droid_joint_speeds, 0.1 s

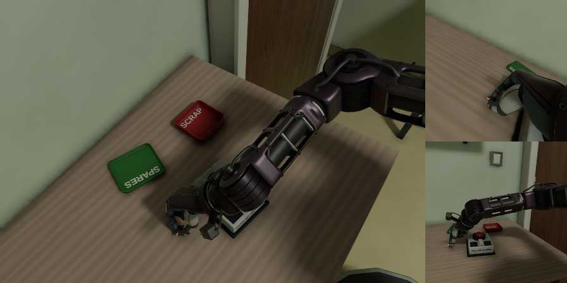R joints 77 26 -94 91 38 -63 104, 595 -5 21, 11 34 -93, 96 -29 0, 2, tips 13 28 104, 13 49 105, 5 37 54, -8 33 49, -18 33 44. Torso joints 587. Base. Camera 430 203 664, 21 -54 -82, -95 -31 -4

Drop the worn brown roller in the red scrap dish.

[0.17, 0.20, 0.17, 0.20, 0.21, -0.13, -0.08, 0.99, 0.000, 0.000, 0.000, 0.000, 0.000, 0.000, 0.001, 0.011, -0.014, 0.001, 0.009, -0.012, 0.000, 0.000, 0.000, 0.000, 0.000, 0.000, 0.00]
